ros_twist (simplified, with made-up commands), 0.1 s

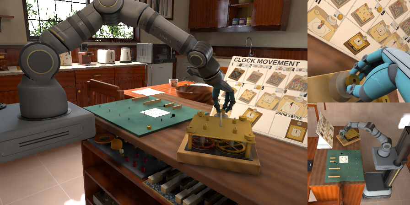R 540 -316 101, 1 0 -100, 92 -39 1, 15, tips 11 26 104, 21 52 105, 5 54 105. Base. Camera -142 -713 323, 65 71 -26, 74 -67 1

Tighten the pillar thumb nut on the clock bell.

twist: {linear: {x: 0.000, y: 0.000, z: 0.000}, angular: {x: 0.00, y: 0.00, z: 0.00}}
gripper: {position: 0.000}
thumb: {thumb_x: 0.000, thumb_y: 0.000, thumb_z: 0.000}
index: {index_x: 0.000, index_y: 0.000, index_z: 0.000}
middle: {middle_x: 0.000, middle_y: 0.000, middle_z: 0.000}
cmd_vel: {linear: {x: 0.000, y: 0.000}, angular: {z: 0.00}}
